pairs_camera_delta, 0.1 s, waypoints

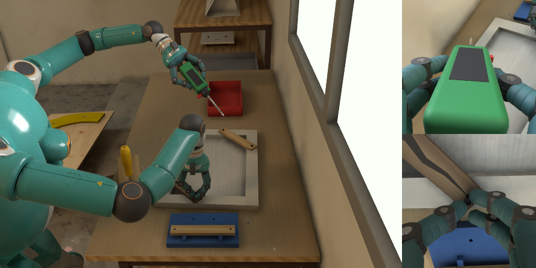R -16 177 1268, 3 85 53, 100 1 -8, 1, tips 0 -11 146, 12 9 148, -12 6 146. L -18 -177 1388, 63 76 -20, -78 60 -18, 35, tips 0 27 144, 12 -26 146, -12 -26 146. Base. Camera 870, -5 -85 -52

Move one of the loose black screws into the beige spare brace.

R: position x=+0 y=-10 z=-7 grip=-1 thumb thumb_x=+0 thumb_y=+1 thumb_z=+0 index index_x=+0 index_y=-5 index_z=-2 middle middle_x=+0 middle_y=+0 middle_z=+0 | L: position x=-1 y=-1 z=-1 rotation rx=+0.0 ry=+0.0 rz=-0.2 grip=-14 thumb thumb_x=+0 thumb_y=-35 thumb_z=-16 index index_x=+0 index_y=+28 index_z=-11 middle middle_x=+0 middle_y=+28 middle_z=-10
